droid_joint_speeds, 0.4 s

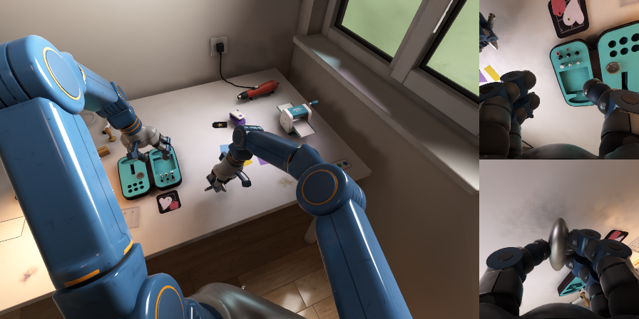R joints -22 92 30 46 -29 57 -107, 465 274 57, -21 35 -91, -85 40 35, 15, tips 0 -20 115, 16 18 117, -15 17 117. L joints 32 29 -13 94 7 46 -109, 411 472 169, 13 -19 -97, -47 85 -23, 51, tips 0 38 116, 15 -34 117, -15 -35 117. Torso joints 173. Camera 50 30 753, 59 25 -77, 39 -92 0

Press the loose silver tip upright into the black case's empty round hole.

[-0.19, 0.03, -0.10, -0.09, -0.23, 0.10, -0.38, 0.99, 0.000, 0.000, 0.000, 0.000, 0.000, 0.000, 0.000, 0.000, 0.000, 0.00, -0.01, 0.00, 0.00, 0.00, 0.00, 0.00, 0.48, 0.000, 0.000, 0.000, 0.000, 0.000, 0.000, 0.000, 0.000, 0.000, 0.000]
